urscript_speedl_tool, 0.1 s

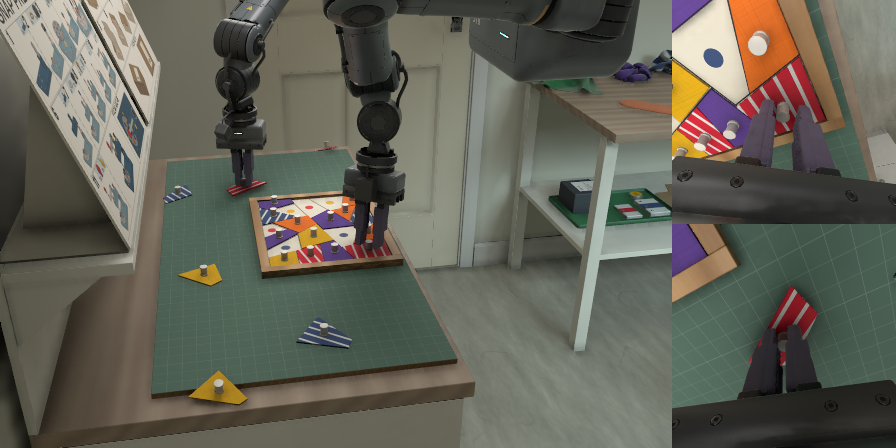R -197 614 1454, 0 100 0, -100 0 9, 11. L 53 608 1165, -8 99 -15, 90 0 -44, 22. Base. Camera 1499, 0 44 90, 100 1 0

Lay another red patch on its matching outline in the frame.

speedl(in_tool([-0.001, -0.002, -0.094, 0.00, 0.00, 0.09]), a=5) # right
rq_move(255) # right
speedl(in_tool([-0.010, 0.002, -0.061, 0.00, 0.00, 0.00]), a=5) # left
rq_move(196) # left
set_base([0.000, 0.000, 0.00])
